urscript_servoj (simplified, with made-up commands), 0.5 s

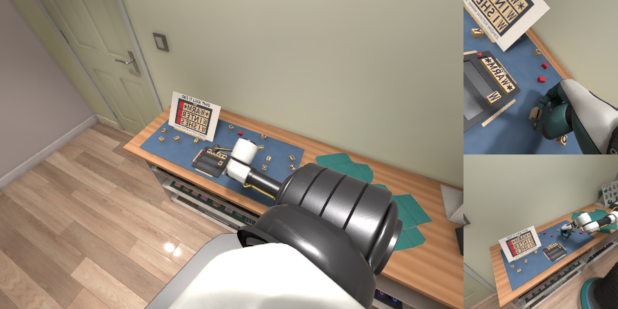R joints -17 31 113 -5 -77 69, 339 -436 70, 1 0 -100, 59 -81 1, 8, tips 15 30 124, 16 62 125, 7 44 67, -10 40 59, -21 40 54. Torso joints 416. Base. Head -47 52. Camera 43 -60 726, 41 -45 -79, -73 -68 0
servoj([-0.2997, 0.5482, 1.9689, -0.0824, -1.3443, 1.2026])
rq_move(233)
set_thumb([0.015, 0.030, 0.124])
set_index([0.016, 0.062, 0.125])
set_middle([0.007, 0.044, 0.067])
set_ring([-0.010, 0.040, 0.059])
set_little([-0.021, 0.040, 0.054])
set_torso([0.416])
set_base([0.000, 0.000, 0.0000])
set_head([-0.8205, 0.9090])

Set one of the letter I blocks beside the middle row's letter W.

servoj([0.1183, 0.1465, 1.6248, -0.4691, -1.5248, 1.2333])
rq_move(255)
set_thumb([0.016, 0.047, 0.118])
set_index([0.018, 0.046, 0.120])
set_middle([0.007, 0.045, 0.063])
set_ring([-0.011, 0.042, 0.056])
set_little([-0.021, 0.042, 0.051])
set_base([0.000, 0.000, 0.0003])
